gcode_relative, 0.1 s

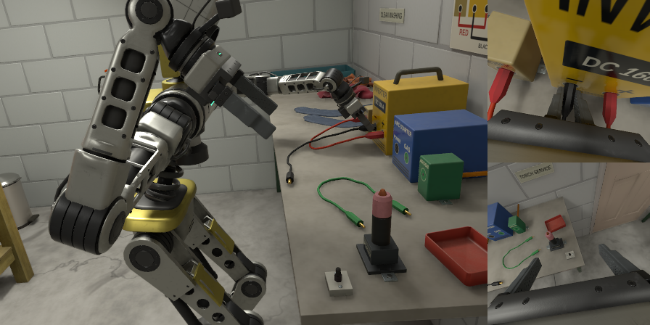R 274 -419 332, 71 0 -71, 0 -100 0, 110. L 571 334 66, 59 5 -81, 8 -100 0, 20. Base. Camera 308 -963 480, -13 92 -37, 99 10 -10

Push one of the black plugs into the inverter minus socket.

T2 G91 G1 X1.8 Y0.1 Z-0.1 A0.0 B0.0 C0.0 S42.8
M100 (base) -0.4 0.0 0.0
